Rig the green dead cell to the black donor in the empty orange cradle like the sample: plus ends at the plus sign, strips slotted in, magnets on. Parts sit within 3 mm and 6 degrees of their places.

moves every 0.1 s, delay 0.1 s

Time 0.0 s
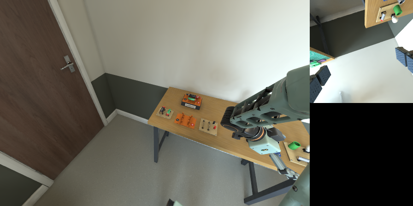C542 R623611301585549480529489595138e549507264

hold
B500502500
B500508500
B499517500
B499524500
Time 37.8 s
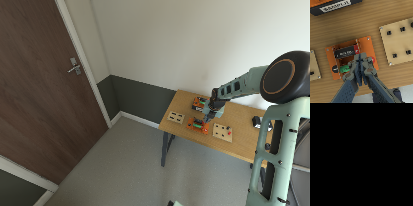C542 R581653378511596526592500460000e563528294

hold
hold
R499507499
R499514499499500500500
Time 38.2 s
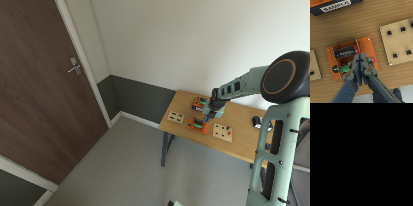C542 R581653378511596526592501460000e563528294

R499515500
R500511500
R501505501
R501503502
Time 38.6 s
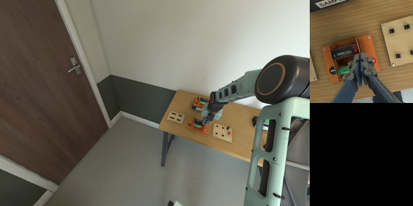C542 R581659378511596525592500460000e563530297

R501503502502500498500
R500504500505500497500
R500504498506500497500
R500504498505500498500
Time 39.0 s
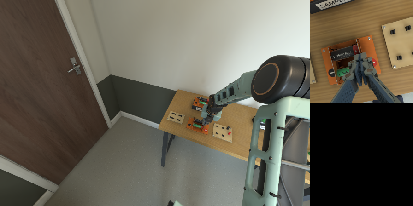C542 R581660378513594530592500460000e561530298

R500504498503500499500
R500503499
hold
hold
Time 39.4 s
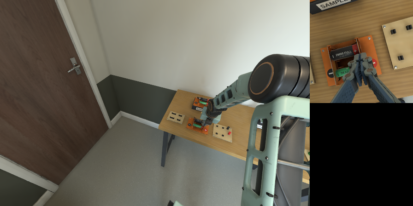C542 R581662378514593534592501460000e559530298

hold
R500500500500500500510
R500500500500500500507
hold
R500500500
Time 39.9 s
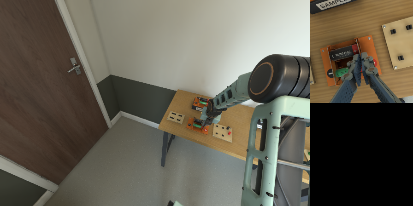C542 R581662378514593534592500460010e559530298

hold
hold
hold
R500490500
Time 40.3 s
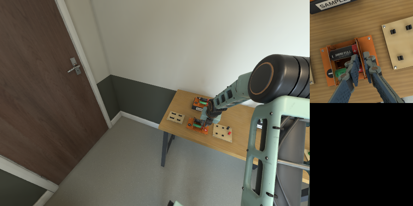C542 R581662378514593534592500460013e559530298

R501479499501500499500
R507469496502500499500
R516467493502500499500
R531480487504501498500
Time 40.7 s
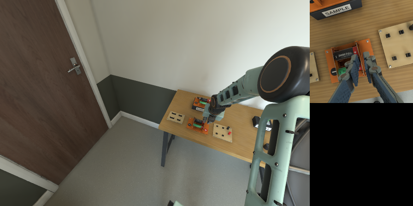C542 R583651377515592536592500460013e559525293

R543497482506502497500
R548507479507502496500
R548510479508501496500
R544510480507501496500
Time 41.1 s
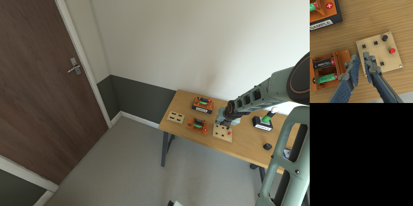C542 R601650369521588544591500458013e565521286

R539509482506502497500
R530507487505501497500
R520505491503501498500
R510502496
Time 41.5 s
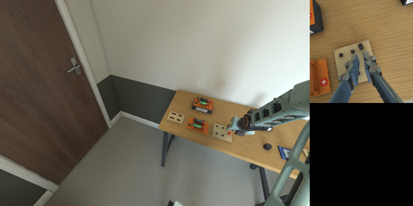C542 R617654362525582551590500457013e574523283

hold
R500500500
hold
R500501500500500500512
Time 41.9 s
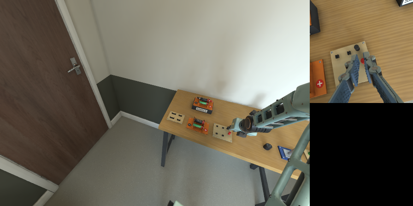C542 R618654362525582551590499456013e575524283

R500507500
R500515501
R500521501
R501522500501500499500
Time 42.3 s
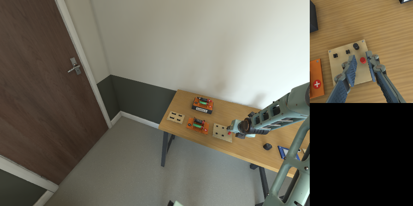C542 R618658362525582551590499456025e576526285

R500518500
R500513500500500500500
R500506500
hold
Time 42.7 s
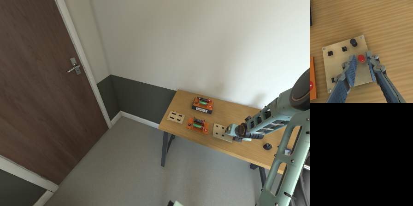C542 R618665362526582551590499456025e577531291

hold
R500500500500500500475
hold
hold
hold
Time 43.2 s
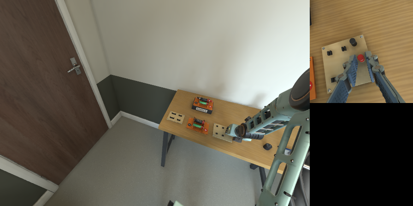C542 R618666362526582551590499456016e577531291

hold
hold
hold
hold
R500490500
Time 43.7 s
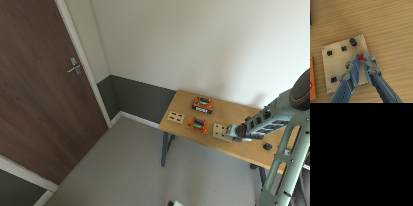C542 R618666362526582551590499456011e577531291

R499479500500501501500
R497473502499503506500
R494474504498505510500
R493479506498507514500
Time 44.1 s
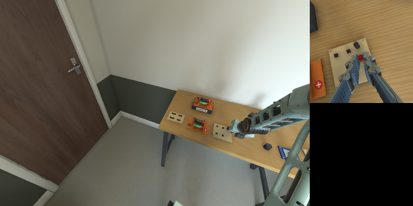C542 R618657362523584550588504453011e578526285

R492487506498509516500
R492494506498509517500
R491497507498509517500
R491498507498509517500
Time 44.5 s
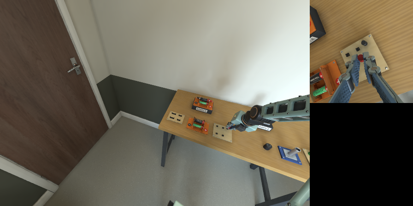C542 R614652365509589544578521441011e588526275

R491499507498509517500
R491500506498509516500
R491501506498509516500
R491502507498509516500
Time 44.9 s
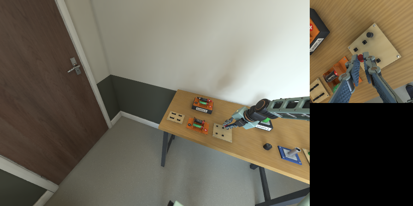C542 R610651368492591541562536430011e597531273

R491502507498508516500
R492502506497509517500
R492502507497509517500e517520499
R492502507498509516500
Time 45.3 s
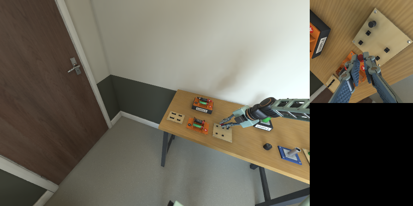C542 R606652371475589539541546421011e603539273

R491502506498509516500
R491501506498509516500
R491501507498509516500
R492502507498509516500
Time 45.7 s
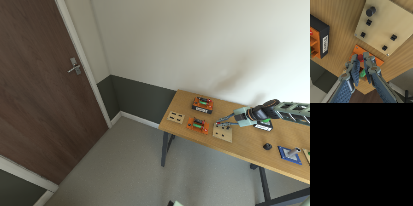C542 R602652373460582540518550415011e610547273

R492503507498509516500
R492503506497509516500
R492504506497509516500
R492506506498509517500
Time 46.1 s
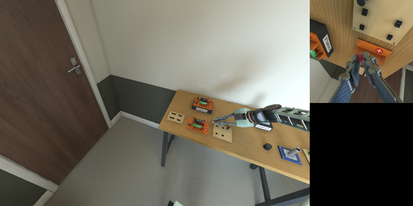C542 R599654376446572543494548412011e614555274

R494508505498509516500
R496510504498509515500
R495511503498508514500
R497511503499506511500
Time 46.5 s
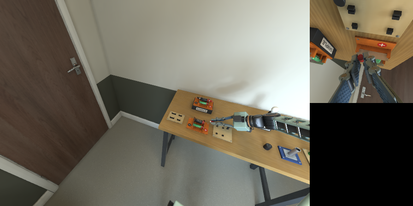C542 R596658378436560549471540413011e618566274

R499510501499504507500
R500506500
R500502500500501500500
hold
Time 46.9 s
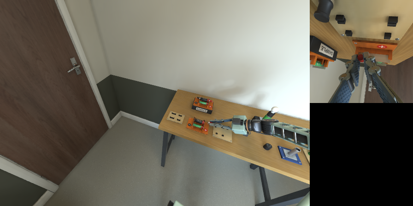C542 R595661379434555551464536414011e621573273

hold
R497506501
R493511502
R490511503
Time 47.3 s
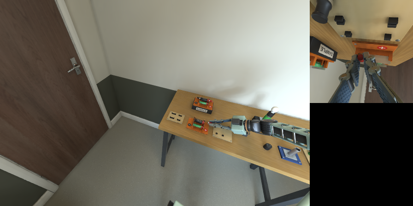C542 R595663379434555551464536414011e621573273

R489506503499500500500
R491503503
R495501502
R497500502
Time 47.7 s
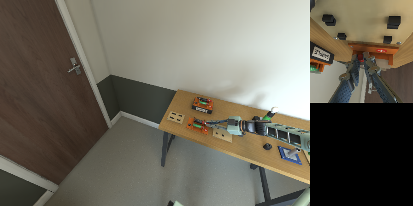C542 R591665380434556551464536414011e620574275

R498499501
R498500501
R499500500
hold
hold
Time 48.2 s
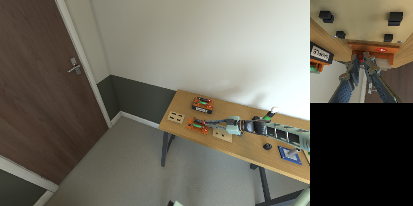C542 R590665381434556551464536414011e620574276

R500499500
hold
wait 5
R500500500500500501511
hold
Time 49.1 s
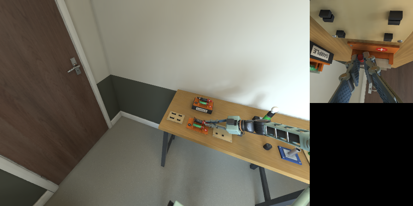C542 R590665381434556551464536414011e620574276

hold
hold
hold
hold
R504491497
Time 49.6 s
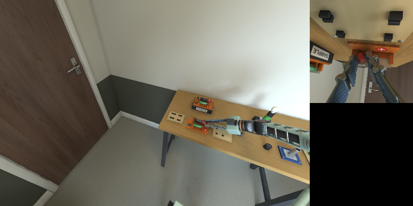C542 R590665381434555551463535414023e620574276

R508481494500500498500
R513476492499500493500
R515478491498498488500
R515484493497497484500e487465499
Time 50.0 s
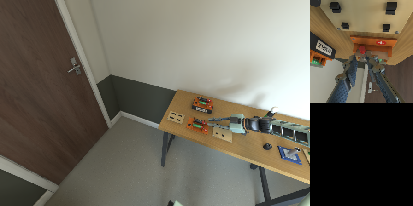C542 R593658379436558551465537414022e619567273

R513491495496497482500
R511496496496498482500
R511497498496498482500
R510499498496497482500
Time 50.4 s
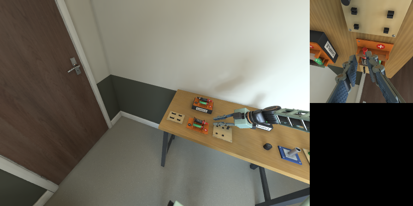C542 R599653376452575546478540411022e612552274

R510499498496497481500
R510500498496498481500
R510500498496497481500
R510501498495497481500
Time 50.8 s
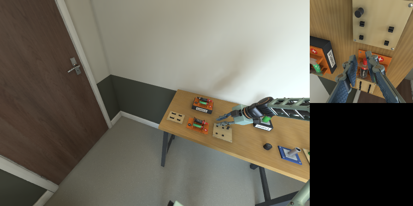C542 R603653375473588540493539408022e601540279

R509501498496498481500
R509501499496498481500
R509501499496498482500
R509502499496497481500
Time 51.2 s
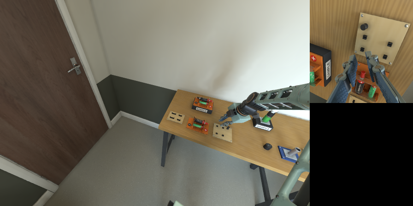C542 R608653375497594534507534406023e587533286

R509502499496497481500
R509501499496498481500
R509501499496498481500
R508501499496498481500
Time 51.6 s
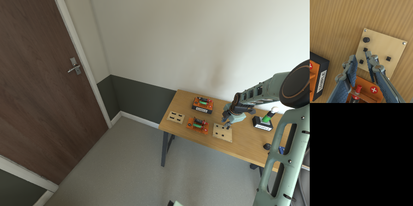C542 R612654374522593529519525405022e570530294

R509502498496498481500
R509502498496498481500
R509502499496498481500
R508501499496498482500
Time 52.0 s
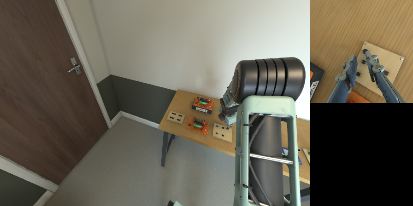C542 R615654374546585526528514405022e549534303

R507501499496498483500
R506501499497499487500
R504501499498499491500
hold
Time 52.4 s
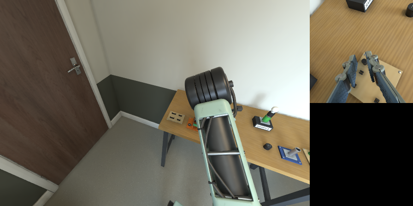C542 R619655373564573524533502406022e529544310

R500501499500500498500
R501500500
hold
R500502500
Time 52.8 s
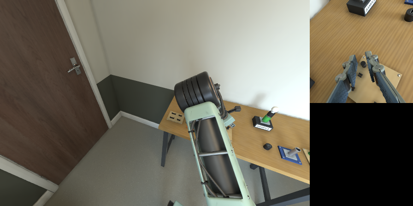C542 R619655373567571524533500406022e525547311

R499508500
R499515501
R500520501
R500522500
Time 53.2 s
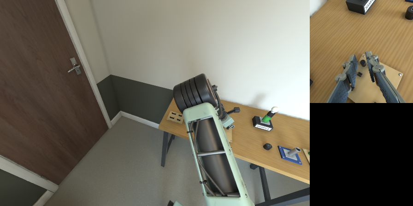C542 R619658374567571524533500406022e524550312

R500518500
R500512501
R500506500
hold
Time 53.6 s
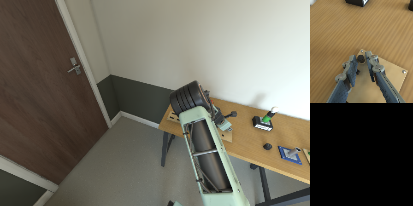C542 R619666374567571523533500406022e523557315

hold
hold
R500500500500500499478
hold
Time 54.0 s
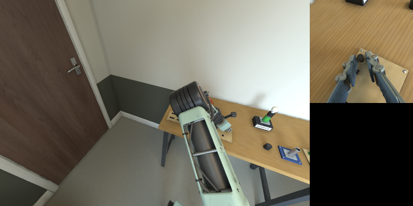C542 R619666374567571524533500406022e523557315

hold
hold
hold
hold
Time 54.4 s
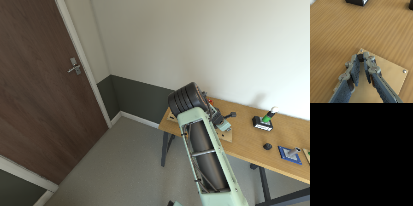C542 R619666374567570524533500406011e522558316

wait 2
R500490500
R499478500499500500500
R494469502495497500500e512467487
R489468504492494499500e513466485
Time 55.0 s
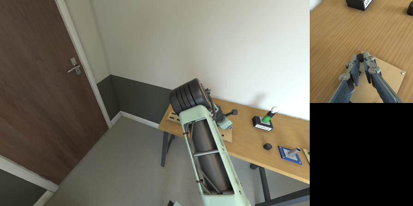C542 R618660374567570523534498406011e523554314

R485475506489491498500e510474487
R482486506486489498500e507484491
R481494507485488497500e505491495
R480499507485488497500e504496498
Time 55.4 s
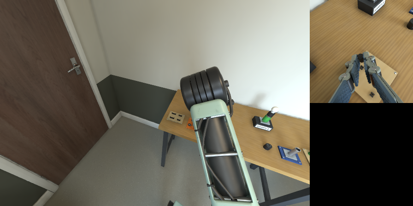C542 R612651376566572520547481414011e527542308

R480501508486488498500
R481501507486488498500
R481501507486488498500
R480501507486488497500
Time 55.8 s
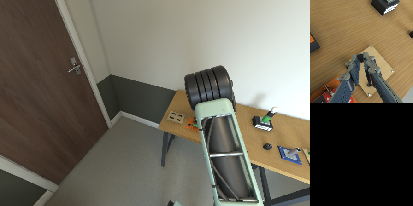C542 R603651379566573516560461430011e529541308

R480501507486488497500
R480502507486488498500
R481502506486488498500
R481501507485488497500
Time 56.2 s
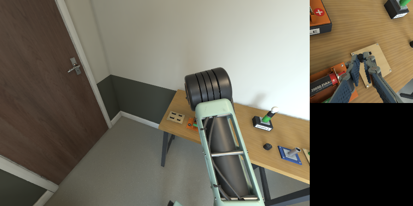C542 R594651382566574513569446453011e529543309

R481501507486488497500
R481501507486488498500
R481501507486488498500
R481501507486488497500
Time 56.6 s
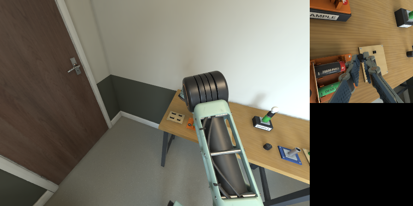C542 R586652385568573509573435479011e528545310

R481501507486488497500
R480501507485488497500
R481501507486488498500
R481502507486488498500
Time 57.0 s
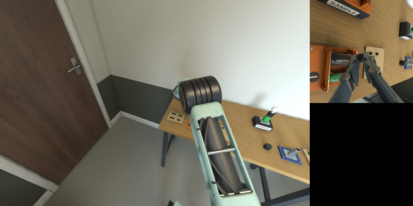C542 R577652388570572505571430508011e527550313

R480501507486488497500
R481501507486488497500
R481501507486488497500
R481501507486488497500
